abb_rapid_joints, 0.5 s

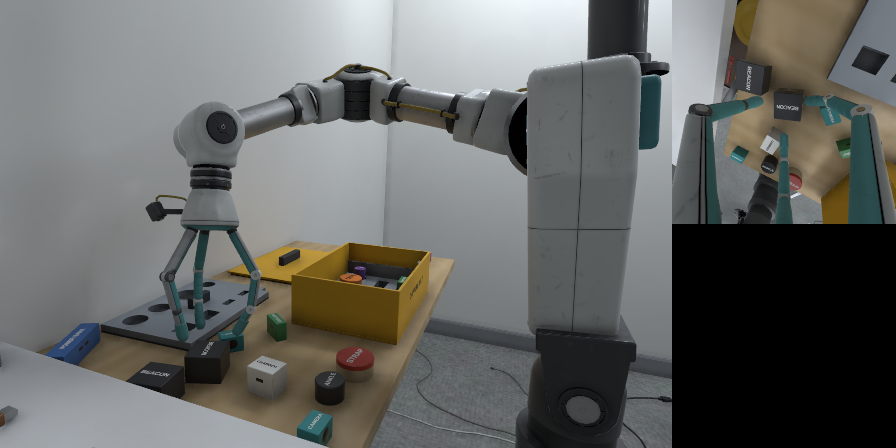R joints 110 16 -113 90 -65 64 -21, 488 108 76, -10 19 -98, -8 -98 -19, 72, tips 0 -43 199, 37 21 199, -37 21 200. Torso joints 280. Base. Camera 79 539 343, 42 -89 -19, -90 -43 2
MoveAbsJ [110.2,15.9,-112.7,89.7,-65.0,64.1,-21.3], vmax, fine, tool0;
g_MoveTo 72.1;
Set_thumb [0.0,-42.6,199.3];
Set_index [36.9,20.9,199.4];
Set_middle [-36.6,21.3,199.6];
Set_torso [280.0];
Set_base [0.0,0.0,0.0];

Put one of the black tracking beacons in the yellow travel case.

MoveAbsJ [110.0,15.9,-112.9,89.7,-65.2,63.7,-21.1], vmax, fine, tool0;
g_MoveTo 72.5;
Set_thumb [0.0,-42.7,199.3];
Set_index [37.2,21.0,199.4];
Set_middle [-36.9,21.4,199.7];
Set_base [0.0,0.2,0.0];
